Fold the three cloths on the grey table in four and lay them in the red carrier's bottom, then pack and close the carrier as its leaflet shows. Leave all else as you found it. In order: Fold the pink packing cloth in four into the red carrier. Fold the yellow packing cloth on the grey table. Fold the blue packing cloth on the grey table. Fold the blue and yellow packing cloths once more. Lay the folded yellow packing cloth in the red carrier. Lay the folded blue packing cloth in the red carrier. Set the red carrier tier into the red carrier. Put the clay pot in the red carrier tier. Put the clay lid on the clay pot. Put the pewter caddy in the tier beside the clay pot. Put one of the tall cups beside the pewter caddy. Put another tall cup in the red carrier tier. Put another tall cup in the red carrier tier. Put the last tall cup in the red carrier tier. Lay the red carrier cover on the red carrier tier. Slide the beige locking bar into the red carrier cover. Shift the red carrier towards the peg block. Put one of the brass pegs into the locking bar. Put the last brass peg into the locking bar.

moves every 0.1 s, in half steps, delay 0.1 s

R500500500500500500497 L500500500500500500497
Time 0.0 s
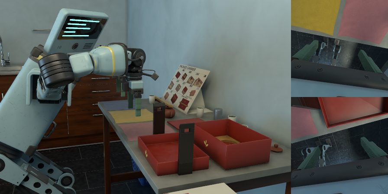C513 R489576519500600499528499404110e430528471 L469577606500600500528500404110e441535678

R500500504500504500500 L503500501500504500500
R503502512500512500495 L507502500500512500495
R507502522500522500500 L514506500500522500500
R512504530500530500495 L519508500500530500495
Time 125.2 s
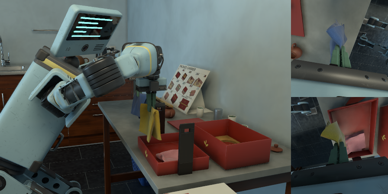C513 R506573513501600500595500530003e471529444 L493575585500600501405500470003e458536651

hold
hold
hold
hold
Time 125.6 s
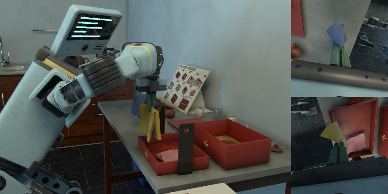C513 R506573513501600500595500530003e471529444 L493575585500600501405500470003e458536651

hold
R510504505
R524508511501500497500
R538512516501500494500
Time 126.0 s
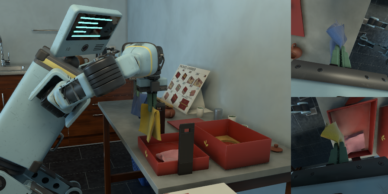C513 R508574513501600500595499530003e471529445 L493575585500600501405500470003e458536651

R546516521502498492500
R552518522504498491500
R553518523504500491500
R553520523502500492500
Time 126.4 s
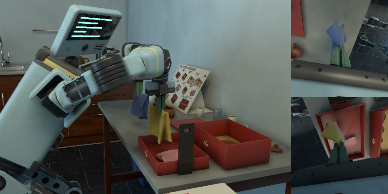C513 R518577518506600502595494531003e475528449 L493575585500600501405500470003e458536651

R552522522502500492500
R551524520502500492500
R548524519502500492500e523512521
R548526519502498492500
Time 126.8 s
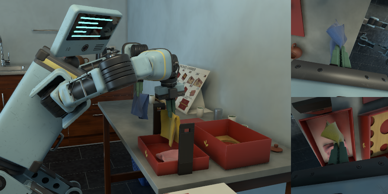C513 R529582523511599503595488530003e480528455 L493575585500600501405500470003e458536651

R550526518504498491500
R547528518504500491500
R541526517502500492500
R529526512503500493500
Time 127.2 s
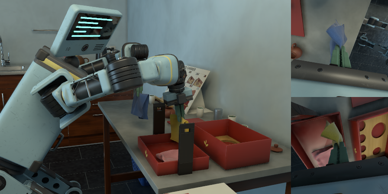C513 R539588527517598505594482531003e485530460 L493575585500600501405500470003e458536651

R516526506503500493500
R501524502503500493500
R489518498501500494500
R481512493501500494500
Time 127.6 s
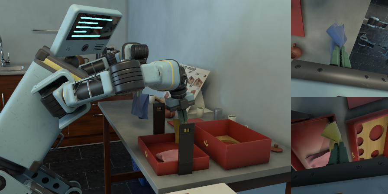C513 R542594528522597506593477530003e486532461 L493575585500600501405500470003e458536651

R477508493
R474506493501500497500
R474508493501500497500
R474510493502500496500
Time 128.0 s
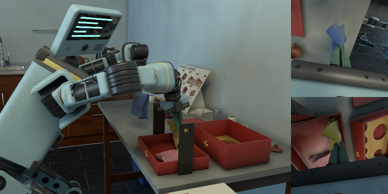C513 R537596526525597507592475530003e484533457 L493575585500600501405500470003e458536651

R476510492502500496500
R476510492501500494500
R477510493501500494500
R477512493501500494500
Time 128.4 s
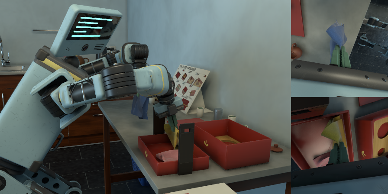C513 R531598525529595508591470529003e480534451 L493575585500600501405500470003e458536651

R477514493502500496500
R477514493502500496500
R479514492501500494500
R480514494501498494500
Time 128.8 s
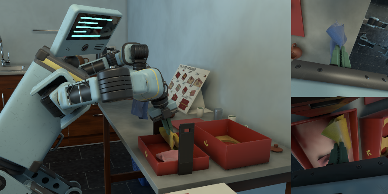C513 R526601523531595509590467529003e478536448 L493575585500600501405500470003e458536651

R480516494501500494500e491520482
R478518495501500494500e492520484
R480518494502500496500
R480518494502500496500
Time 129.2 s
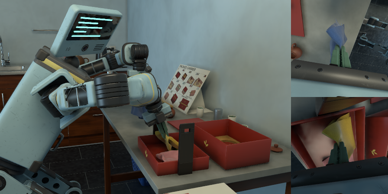C513 R522604522535593510588463529003e476539445 L493575585500600501405500470003e458536651

R480520494501500494500
R480520494
R480518494502500496500
R482518495502500496500
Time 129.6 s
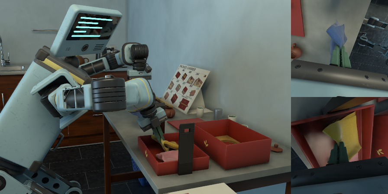C513 R517608520538592511587461528003e474542442 L493575585500600501405500470003e458536651

R482520495501500494500
R481520496
R481520496502500496500
R485516495
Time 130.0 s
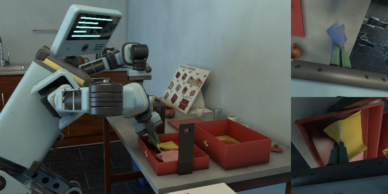C513 R513613519541590512586457528003e473545439 L493575585500600501405500470003e458536651

R490510495501500497500
R494504499
R498502501
hold
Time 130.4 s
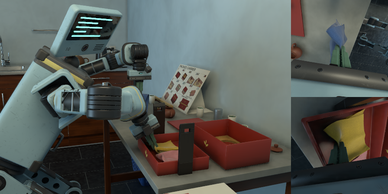C513 R511615519542590513585456527003e472546438 L493575585500600501405500470003e458536651

hold
R500500500500500500510
R500500500500500500507
hold
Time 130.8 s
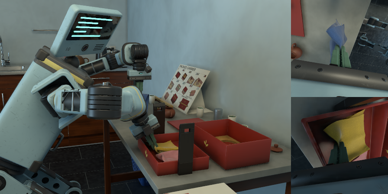C513 R512615519542590513586456527010e472546438 L493575585500600501405500470003e458536651

R500500500500500500497
hold
R500500500500500500505
hold
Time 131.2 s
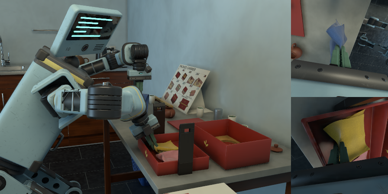C513 R512615519542590513586456527004e472546438 L493575585500600501405500470003e458536651

hold
R500500500500500500510
hold
hold
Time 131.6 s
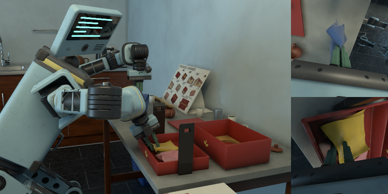C513 R512615519542590513586456527019e472546438 L493575585500600501405500470003e458536651

hold
hold
R499494498
R496488498499500503500
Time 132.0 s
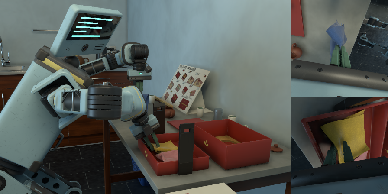C513 R511615519542590513586456527019e472546438 L493575585500600501405500470003e458536651

R493478497499500506500
R493472497496500509500
R492466495494500513500
R493462493494500516500
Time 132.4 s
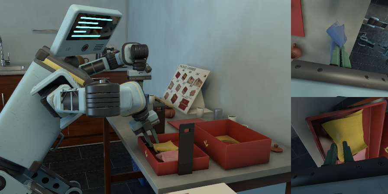C513 R510609518537592511588461528019e471544438 L493575585500600501405500470003e458536651

R495456492494500520500
R495454489493502523500
R494452487495506522500e502482511
R494454487496512519506e500486504
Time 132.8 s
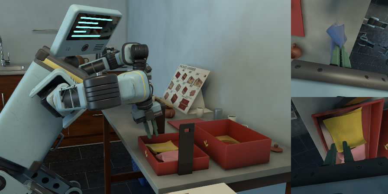C513 R509600516523597506593476529019e471539439 L493575585500600501405500470003e458536651

R492456484498518515500
R493458481499524513506
R492458479500526512500
R493458481499528510505
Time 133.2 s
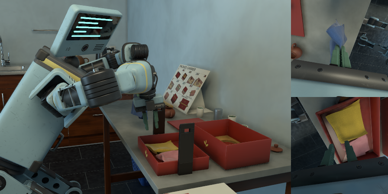C513 R507590512512599502598487515029e470536439 L493575585500600501405500470003e458536651

R493460481499528510500
R493460481499528510504
R492460479499528510500
R493460481499526510500
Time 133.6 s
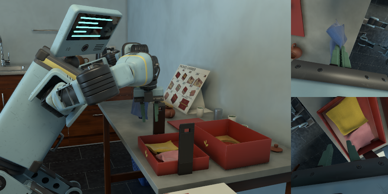C513 R505581508505600500600495494038e467534439 L493575585500600501405500470003e458536651

R493468485500522507500
R495476489499516506500
hold
R499498498500502500503
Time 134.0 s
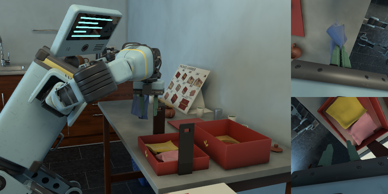C513 R504574505500600500598500480038e466532438 L493575585500600501405500470003e458536651

hold
R500500500
hold
hold
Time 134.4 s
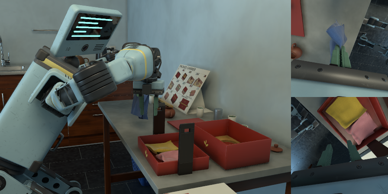C513 R504574505501600500598499479041e466532438 L493575585500600501405500470003e458536651

B500500498
B500500491
B499500480
B498500469
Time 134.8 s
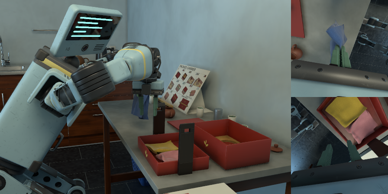C513 R503575502501600499597499477041e462532436 L494575582500600501404500473003e460536649

B498500459
B498500450
B497500442
B497500435
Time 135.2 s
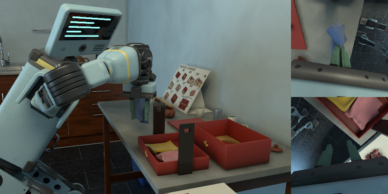C513 R494575487501600500594499465041e449532428 L496575568500600501401500485003e468536640

B496501429
B496501425
B496500422
B496500421
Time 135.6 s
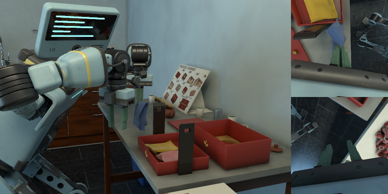C513 R472574461501600499582499443041e411532415 L493575539500600501400500509003e486536614

B496500420
B497500421
B497500424
B496501429
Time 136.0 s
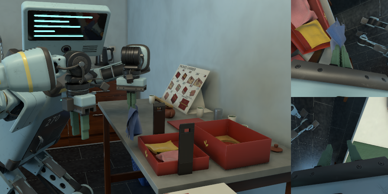C513 R449574444500600499569499427041e383532411 L486575516500600501405500530003e493536594

B496501434
B497500441
B498500449
B498500458
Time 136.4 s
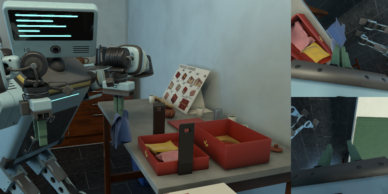C513 R425574433500600499553499415041e353532414 L474574497500600501412500548003e497536570

B499500467
B499500477
B499500488
B502502497
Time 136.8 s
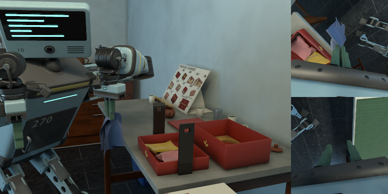C513 R413575430500600499545499411041e337532418 L468575488500600501417500556003e497536557

B510507500
B520514500
B530522500
B538528500
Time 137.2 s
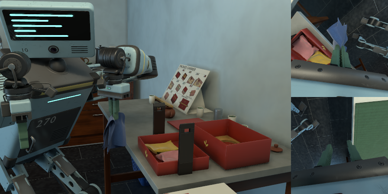C513 R419574430500600499545499411041e342532418 L475574488501600501417500556003e502536557

B542531500
B543532500
B542531500
B539528500
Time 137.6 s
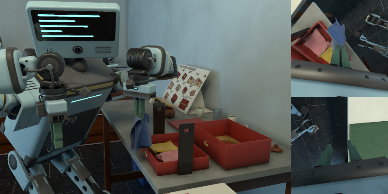C513 R442575431500600499545499411041e363532418 L498575489500600501417500556003e524536558

B532524500
B523517500
B513509500
hold
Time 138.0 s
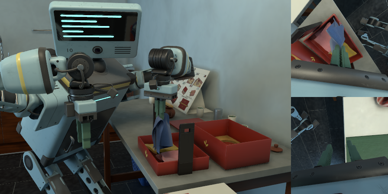C513 R459575431500600499545499411041e383532419 L515575490500600501417500556003e543536559

hold
hold
hold
hold
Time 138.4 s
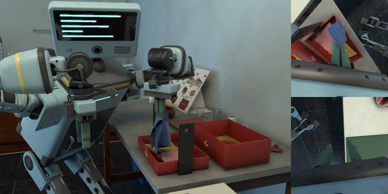C513 R458574431500600499545499411041e382532419 L513574489501600501417500556003e543536559

hold
hold
hold
hold
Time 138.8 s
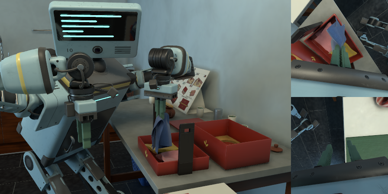C513 R458574431500600499545499411041e382532419 L514575489500600501417500556003e543536559

hold
hold
hold
hold
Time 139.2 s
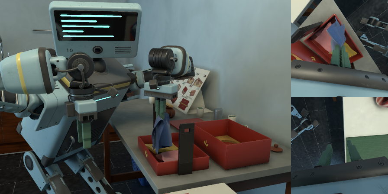C513 R458575431500600499545499411041e382532419 L514575489500600501417500556003e543536559

hold
hold
hold
hold
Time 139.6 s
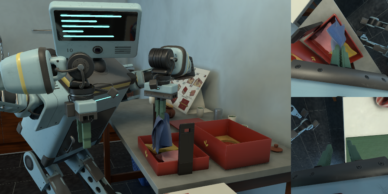C513 R458575431500600499545499411041e382532419 L514575489500600501417500556003e543536559

hold
hold
hold
hold
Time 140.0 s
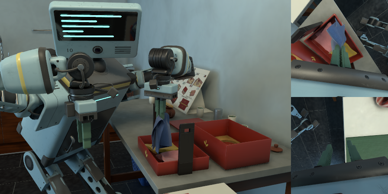C513 R458575431500600499545499411041e382532419 L514575489500600501417500556003e543536559

hold
L503500505500494500500
L507500512499486498500
L515500519500478496500
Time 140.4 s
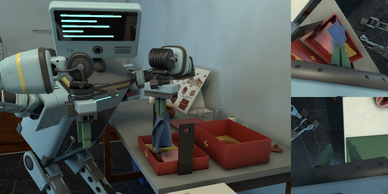C513 R458575431500600499545499411041e382532419 L514575490501600500414500551003e544536560

L518500524500472496500
L520500528501470497500
L520500528501470497500
L519502526500470496500
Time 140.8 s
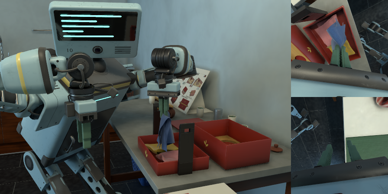C513 R458575431500600499545499411041e382532419 L518575495503600501406503534003e546536564

L519500526500468496500
L520500528500468496500
L518500529500470496500e509490532
L519502526500470496500e505488527
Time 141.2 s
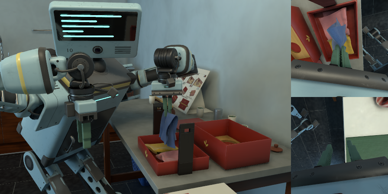C513 R458575431500600499545499411041e382532419 L522575501506600501401506511003e548535570

L519502526501470497500
L524506527500472496500
L531510530500476496500
L535516530500482493500
